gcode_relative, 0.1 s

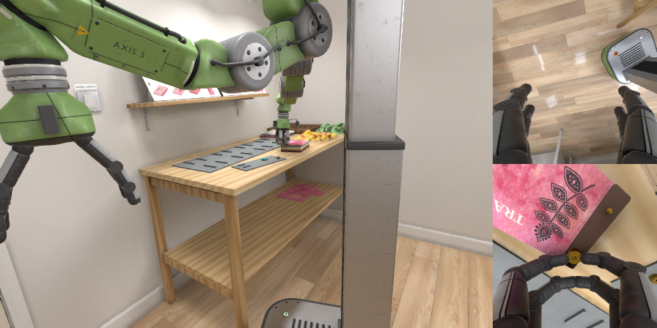R 247 -682 38, 9 5 -99, -42 91 0, 14, tips 18 -15 130, 18 15 131, -18 5 129, -18 -5 129. L 291 509 194, 0 0 -100, -56 -83 0, 126, tips 18 74 147, 18 -74 147, -18 -74 147, -18 74 147. Base. Camera -43 743 324, 32 -91 -25, -95 -31 -7

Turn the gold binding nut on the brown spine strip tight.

T1 G91 G1 X0.7 Y-1.5 Z-0.1 A0.0 B0.1 C-5.0 S0.0
